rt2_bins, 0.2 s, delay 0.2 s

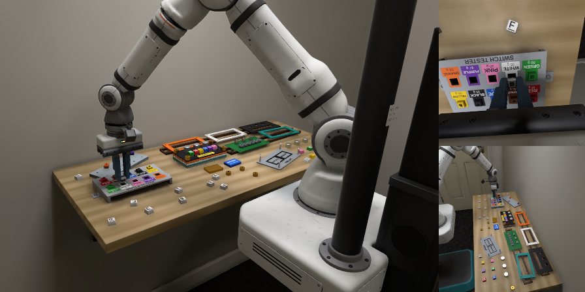R 512 308 51, 1 0 -100, 3 100 1, 14. Camera -328 664 498, 71 -59 -37, -63 -78 3

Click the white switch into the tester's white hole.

0 127 128 121 128 128 128 255
